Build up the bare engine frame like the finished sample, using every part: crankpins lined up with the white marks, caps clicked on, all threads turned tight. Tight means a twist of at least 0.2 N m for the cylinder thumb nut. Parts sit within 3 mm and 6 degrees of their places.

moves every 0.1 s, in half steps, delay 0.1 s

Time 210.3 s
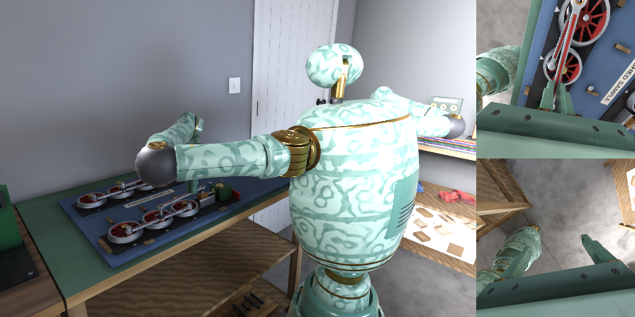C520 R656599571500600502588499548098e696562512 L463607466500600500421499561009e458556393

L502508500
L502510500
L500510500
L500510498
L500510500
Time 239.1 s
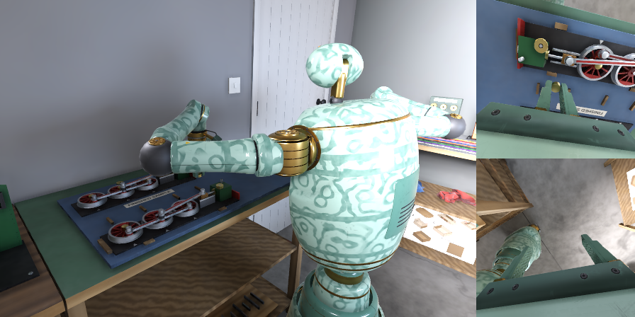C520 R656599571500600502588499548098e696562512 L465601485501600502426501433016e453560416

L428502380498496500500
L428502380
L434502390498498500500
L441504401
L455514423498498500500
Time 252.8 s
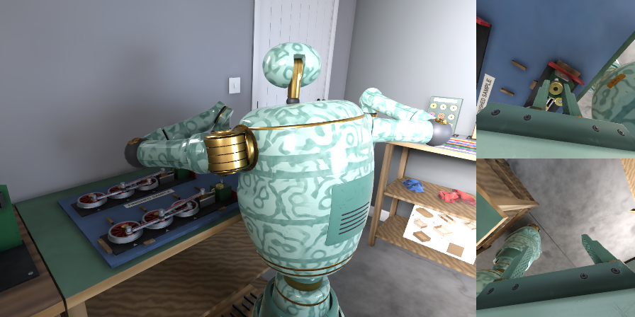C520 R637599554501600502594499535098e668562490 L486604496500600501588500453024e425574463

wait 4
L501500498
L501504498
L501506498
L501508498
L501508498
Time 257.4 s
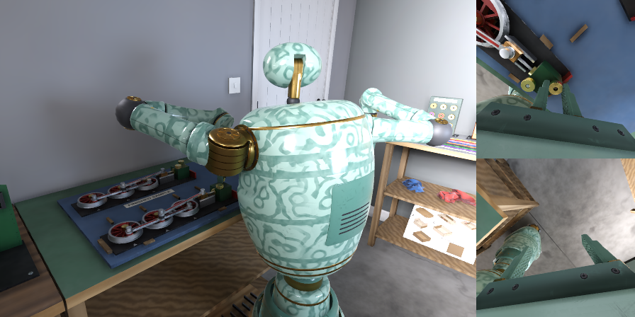C520 R637599554501600502594499535098e668562490 L486610496501600501533499594024e424542459

L498502499500608500500
L498502499500608500500
L498502499500608500500
L498502499500608500500
L498502499500608500500
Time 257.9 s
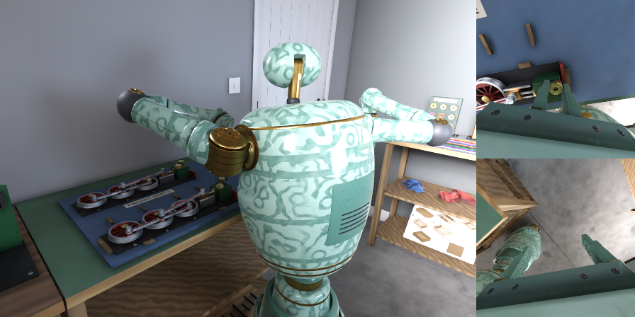C520 R637599554501600502594499535098e668562490 L486610496500600501597499525024e426537459

L498502499500610500500
L498502499502602500500
L498502499500564500500
L498502499500524500500
hold
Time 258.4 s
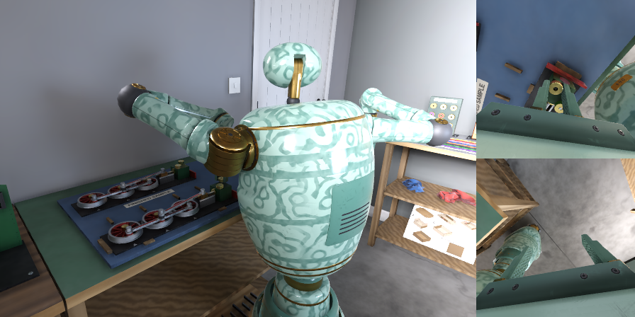C520 R637599554501600502594499535098e668562490 L486610496500600501586500450024e427533459

hold
L500500500
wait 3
L500500498500500500511
hold
hold
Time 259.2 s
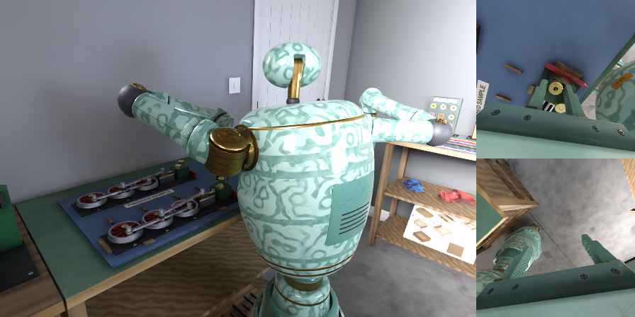C520 R637599554501600502594499535098e668562490 L486610496501600501586500449035e427533459

hold
L500500500500484500500
L500500500500444500500
L500500500500408500500
L500500498500394500500
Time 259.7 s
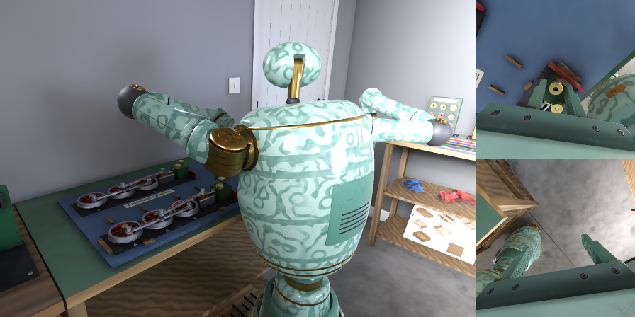C520 R637599554501600502594499535098e668562490 L486610496501600501597500474035e426534459

L500500498498394500500
L500500498498392500500
L500500500500394500500
L500500500500394500500
L500500500500392500500
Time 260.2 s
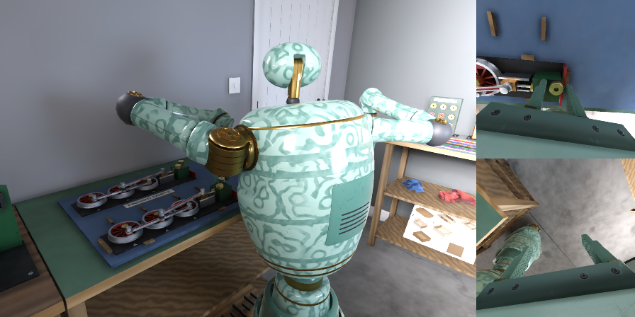C520 R637599554501600502594499535098e668562490 L486610496500600501576499566035e425539459

L500500500500390500500
L500500498500392500500
L500500500500394500500
L502500500500394500500
L500500500500392500500
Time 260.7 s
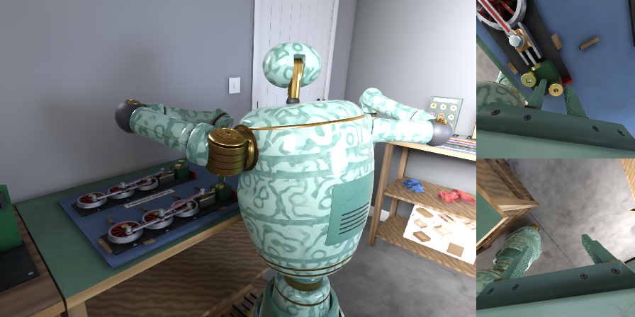C520 R637599554501600502594499535098e668562490 L486610496501600501486499599035e423544459

L500500498500392500500
L500500498500392500500
L502500500500394500500
L502500500498392500500
L500500500498392500500
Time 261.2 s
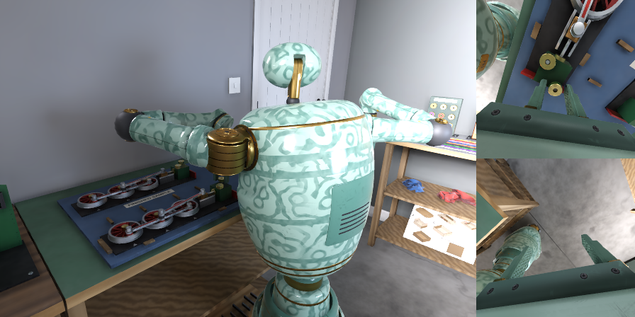C520 R637599554501600502594499535098e668562490 L486610496501600501410500543035e422551459

L500498500500394502500
L500500500500394502500
L501500498500392500500
L500500498500392500500
L500500500500392500500
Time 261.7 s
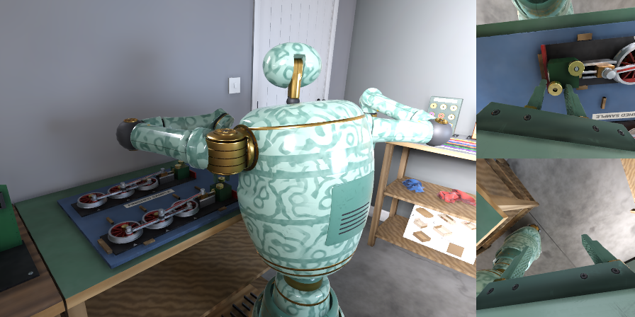C520 R637599554501600502594499535098e668562490 L486610496500600501414501448035e422558460

L500500500500392500500
L500500500500394500500
L502500500498394500500
L502500500498392500500
L500498500500394500500
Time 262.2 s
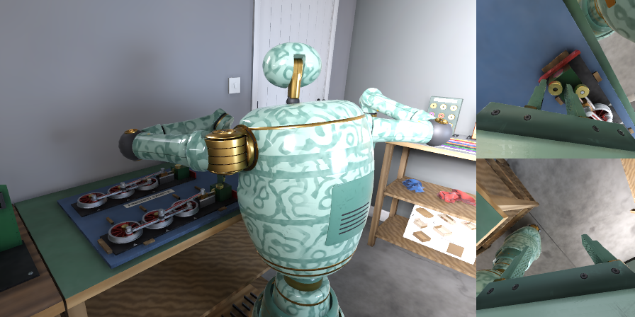C520 R637599554501600502594499535098e668562490 L486610496501600501497501400035e423566460

L500498498500394502500
L500500498500392500500
L502500500500392500500
L500500500500410500500
L500500500500452500500
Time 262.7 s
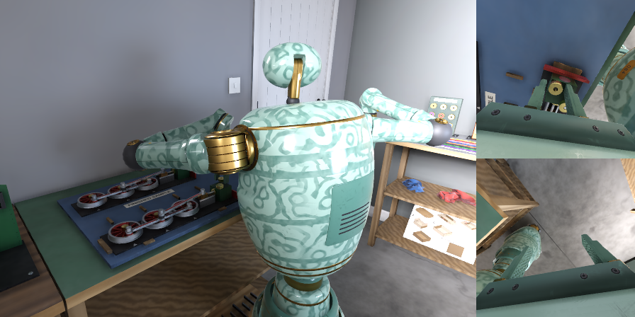C520 R637599554501600502594499535098e668562490 L486610496500600501581500441035e425575461

L500500498500484500500
hold
hold
L500500500500500500465
hold
hold
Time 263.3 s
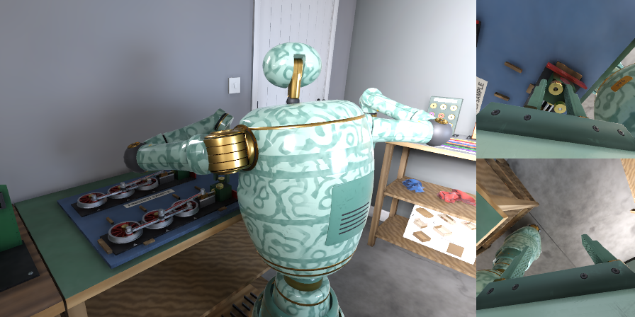C520 R637599554501600502594499535098e668562490 L486610496501600501588500453027e425577461

hold
L500500500500518500500
L500500500500558500500
L500500500500592500500
L500500500500606500500
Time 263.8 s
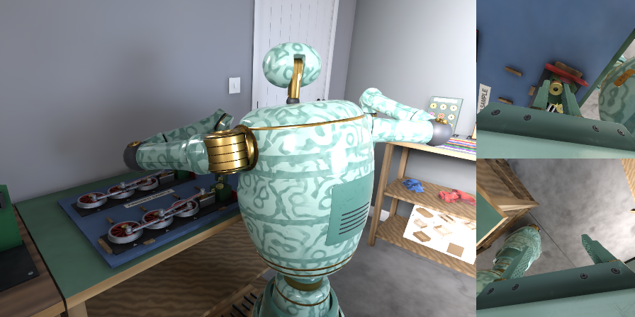C520 R637599554501600502594499535098e668562490 L486610496501600501578500438024e425575461

L500500498500608500500
L500500498500608500500
L500500498500606502500
L500500498500606500500
L500500498500606500500
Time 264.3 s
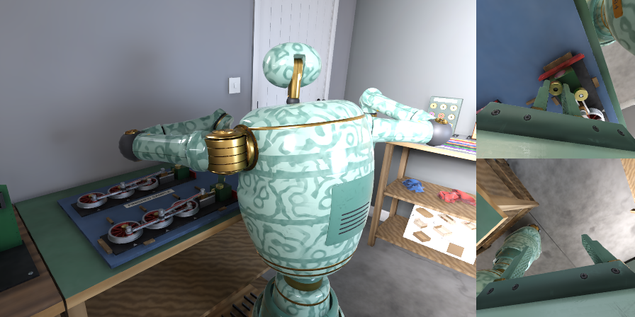C520 R637599554501600502594499535098e668562490 L486610496500600501491501400023e423566460

L500500498500608500500
L500500498500608500500
L500500498500606500500
L500500498500608500500
L499500496500608500500
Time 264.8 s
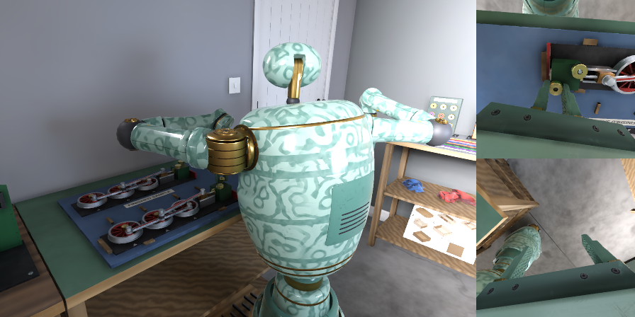C520 R637599554501600502594499535098e668562490 L486610496500600501412501452023e422557460

L499500496500608500500
L499500496500606500500
L499498496500608500500
L499498496500608500500
L499498496500608500500
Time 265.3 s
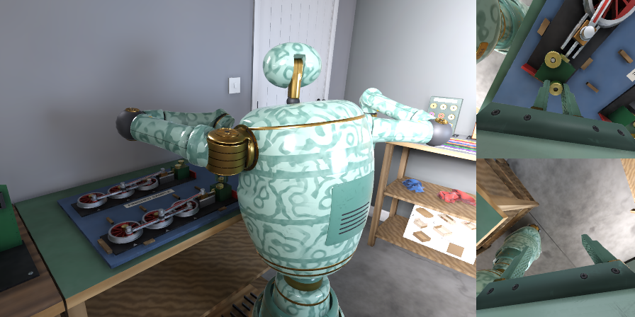C520 R637599554501600502594499535098e668562490 L486610496500600501412500547023e423550460

L497498497500606500500
L497498497500608498500
L497498497500608500500
L497498497500608500500
L498498499500608500500
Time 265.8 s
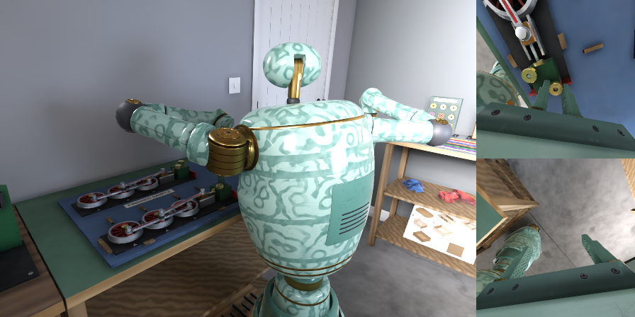C520 R637599554501600502594499535098e668562490 L486610496500600501491499600023e424543460

L498498499500608500500
L498498499500608500500
L498498499500608500500
L498498499502608500500
L498498499502606500500
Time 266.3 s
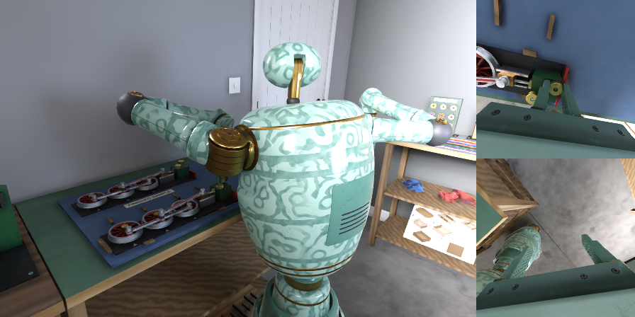C520 R637599554501600502594499535098e668562490 L486610496500600501578499562023e425538460

L498498499500606500500
L498498499500608500500
L498498499502610500500
L498498499500592500500
L498498499500550500500
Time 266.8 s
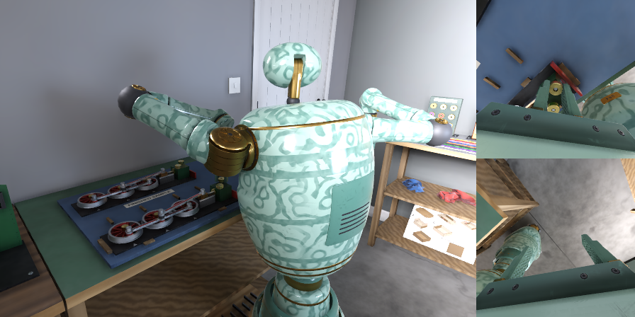C520 R637599554501600502594499535098e668562490 L486610496500600501595500469023e427534459

hold
L500498498500502500500
hold
L500498498500500500512
hold
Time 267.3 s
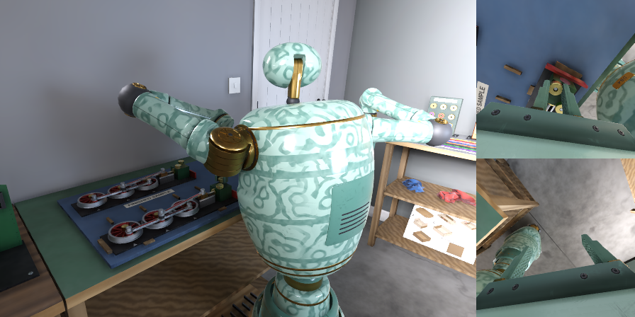C520 R637599554501600502594499535098e668562490 L486610496501600501585500448023e427533459

hold
hold
L500500500500482500500
L500500500500442500500
L500500500500408500500
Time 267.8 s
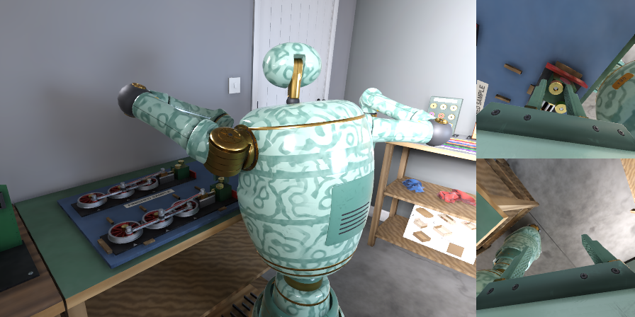C520 R637599554501600502594499535098e668562490 L486610496501600501588500452035e427533459

L500500500500394500500
L500500500500394500500
L500500498500394500500
L500498498500394500500
L500498498498392500500
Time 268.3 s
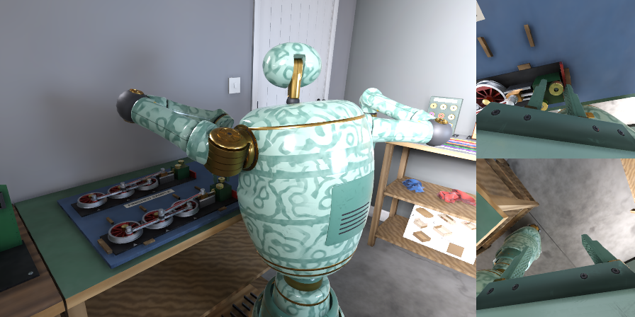C520 R637599554501600502594499535098e668562490 L486610496500600501592499540035e425537459

L500500500500392500500
L500500500500392500500
L502500500500392500500
L502500500500392500500
L500500500500392500500
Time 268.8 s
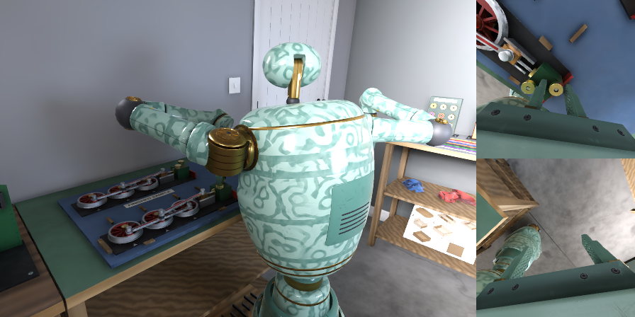C520 R637599554501600502594499535098e668562490 L486610496500600501517499599035e424543459

L500498500500392500500
L500500498500392500500
L500500500500392500500
L500500500500392500500
L502500500498390500500
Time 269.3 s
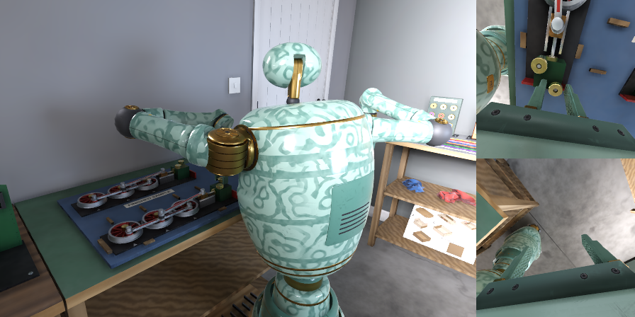C520 R637599554501600502594499535098e668562490 L486610496501600501427500568035e423549459

L502500500500392500500
L500500500500394500500
L500500498500392500500
L500498498500392500500
L500498500499392502500
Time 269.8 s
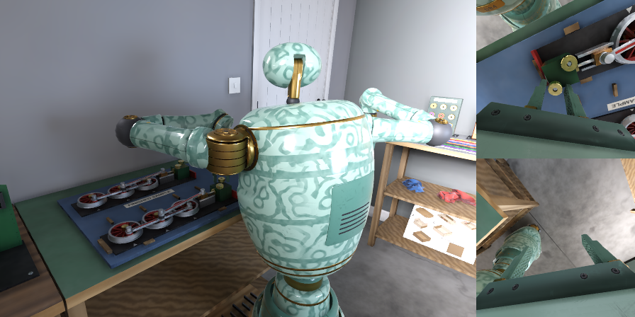C520 R637599554501600502594499535098e668562490 L486610496501600501403501476035e422556460

L500500500498394500500
L502500500500394500500
L502500500500394500500
L502500500500394500500
L500500500500394502500
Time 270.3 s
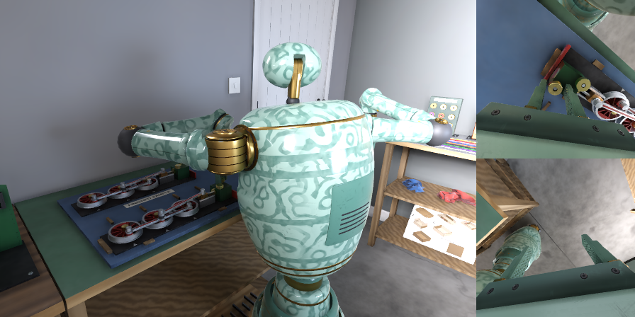C520 R637599554501600502594499535098e668562490 L486610496501600501467501405035e423564460

L500500498500394502500
L500500498500392500500
L500500500500392500500
L500500500500392500500
L502500500500410500500
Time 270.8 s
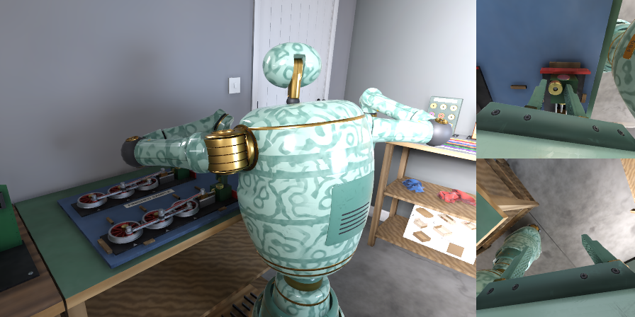C520 R637599554501600502594499535098e668562490 L486610496500600501561501421035e424573461

L502500500500450500500
hold
L500500498500498500500
hold
hold
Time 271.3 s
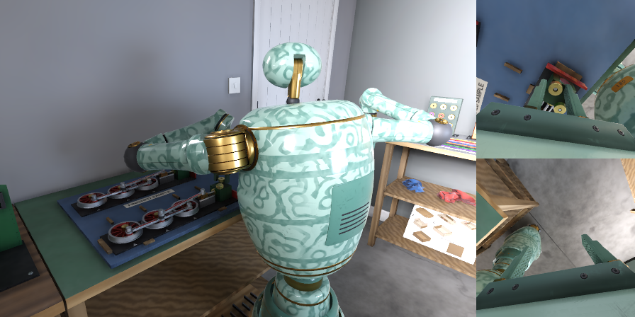C520 R637599554501600502594499535098e668562490 L486610496500600501588500453035e425576461

L500498500500502500465
hold
hold
hold
L500500500500516500500
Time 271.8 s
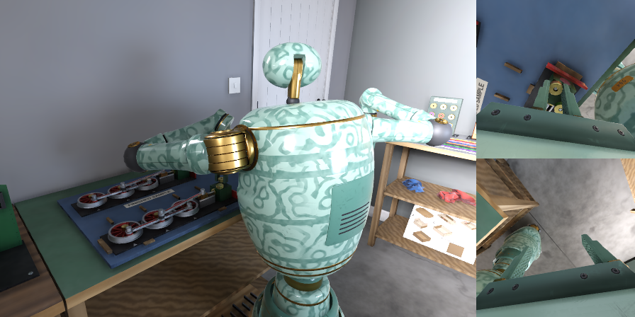C520 R637599554501600502594499535098e668562490 L486610496500600501588500452023e425576461

L500500500500556500500
L500500498500592500500
L500500498500606500500
L500500498500608500500
L500500498500608500500
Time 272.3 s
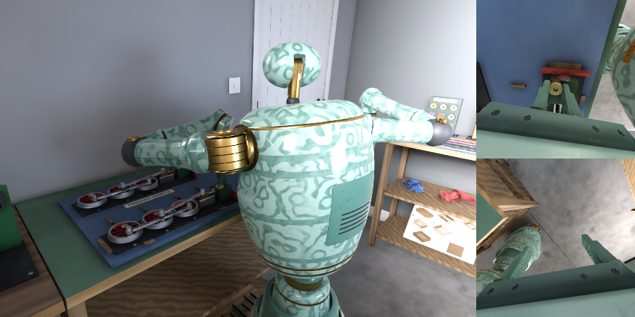C520 R637599554501600502594499535098e668562490 L486610496501600501549501413023e424571461

L500500498500606500500
L500500498500606500500
L500500498500606502500
L500500498500608502500
L500500498500608500500
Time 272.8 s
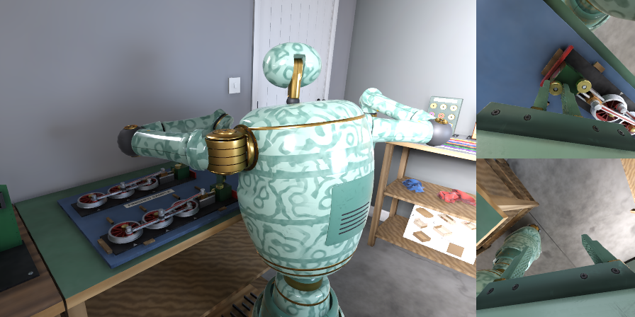C520 R637599554501600502594499535098e668562490 L486610496501600501454501411023e422562460

L500500498500608500500
L500500498500610500500
L499500496500606500500
L499500496500606500500
L499500496500608500500
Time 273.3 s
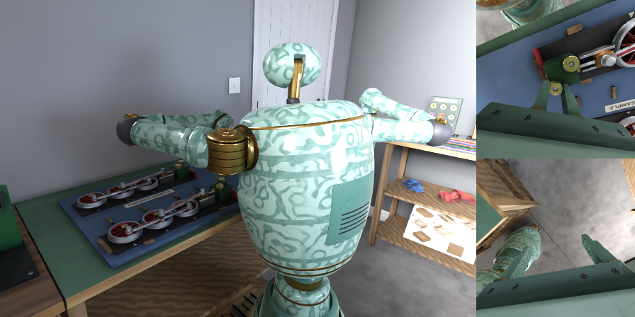C520 R637599554501600502594499535098e668562490 L486610496500600501401500490023e423554460

L499500496500608500500
L499500496500608500500
L499500496500608500500
L497500497500608500500
L497500497500606500500
